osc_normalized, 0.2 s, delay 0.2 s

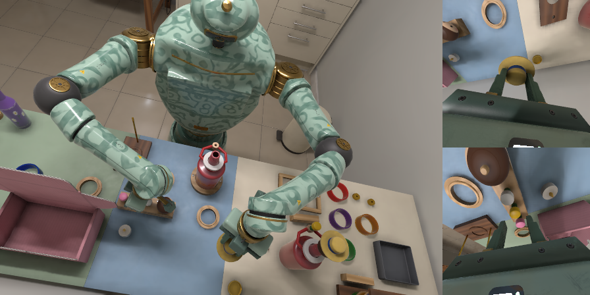R 508 -164 898, -7 -34 -94, 98 -18 -1, 42. L 627 131 1012, 17 -10 -98, 50 86 0, 39. Base. Camera 735 -12 1678, -50 11 -86, -11 98 18

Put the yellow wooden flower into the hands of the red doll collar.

[-0.002, -0.002, -0.029, 0.000, 0.000, 0.000, 0.24, 0.000, 0.000, 0.000, 0.000, 0.000, 0.000, 0.47, 0.000, 0.000, 0.000]
